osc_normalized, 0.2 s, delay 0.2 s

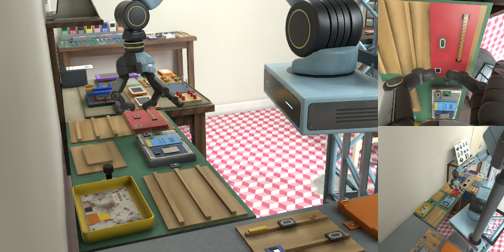R 531 -231 66, 0 0 -100, -97 -24 0, 20, tips 0 -23 158, 30 123 159, 0 21 161, -30 122 160. Base. Camera 428 1025 442, -4 -94 -33, -100 5 -4

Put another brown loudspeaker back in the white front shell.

[0.021, -0.091, -0.067, 0.000, 0.000, 0.000, 0.73, 0.000, 0.000, 0.000, 0.000, 0.000, 0.000, 0.000, 0.000, 0.000, 0.000, 0.000, 0.000, 0.000, 0.000, 0.000]
